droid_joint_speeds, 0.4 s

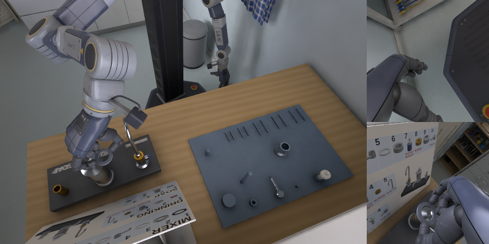R joints 68 76 -68 84 36 -105 84, 486 -522 1047, 7 3 -100, 11 -99 -2, 21, tips 16 21 106, 17 71 108, 6 44 73, -10 41 65, -22 40 59. L joints -12 -19 14 37 24 -12 -24, 82 239 436, -49 0 -87, -87 0 49, 96, tips 15 12 123, 21 -106 124, 4 -106 125, -13 -107 122, -28 -104 102. Torso joints 605. Base. Camera 733 -467 1505, -42 28 -86, 57 82 0

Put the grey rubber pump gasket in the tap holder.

[0.25, 0.10, 0.01, -0.53, -0.05, 0.18, -0.20, 0.79, 0.000, 0.000, 0.000, 0.000, 0.000, 0.000, 0.000, 0.000, 0.000, 0.000, 0.000, 0.000, 0.000, 0.000, 0.000, 0.00, 0.00, 0.00, 0.00, 0.00, 0.00, 0.00, 0.00, 0.000, 0.000, 0.000, 0.000, 0.000, 0.000, 0.000, 0.000, 0.000, 0.000, 0.000, 0.000, 0.000, 0.000, 0.000, 0.000, 0.000, 0.000, 0.000]
